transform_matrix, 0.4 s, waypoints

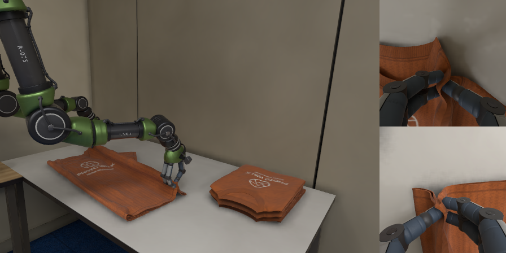R 557 -276 59, -3 0 -100, -100 -9 3, 0, tips 0 -7 142, 12 7 144, -12 8 144. L 500 342 58, -3 0 -100, 100 9 -3, 0, tips 0 6 142, 12 -7 144, -12 -7 144. Base. Camera -35 -1009 510, 65 72 -24, 75 -66 4
right matrix: 0.092 -0.995 -0.032 0.557 -0.996 -0.092 -0.001 -0.276 -0.002 0.032 -0.999 0.059; gripper: 0.000; thumb: 0.000 -0.007 0.142; index: 0.012 0.007 0.144; middle: -0.012 0.008 0.144
left matrix: -0.090 0.995 -0.031 0.500 0.996 0.090 -0.001 0.342 0.002 -0.031 -1.000 0.058; gripper: 0.000; thumb: 0.000 0.006 0.142; index: 0.012 -0.007 0.144; middle: -0.012 -0.007 0.144
base: 0.000 0.000 0.000

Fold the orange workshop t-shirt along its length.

right matrix: 0.092 -0.993 -0.073 0.528 -0.996 -0.092 -0.005 -0.280 -0.002 0.073 -0.997 0.090; thumb: 0.000 0.015 0.128; index: 0.012 -0.010 0.135; middle: -0.012 -0.010 0.135
left matrix: -0.088 0.994 -0.066 0.470 0.996 0.088 -0.002 0.341 0.004 -0.066 -0.998 0.089; thumb: 0.000 -0.016 0.127; index: 0.012 0.011 0.135; middle: -0.012 0.011 0.135
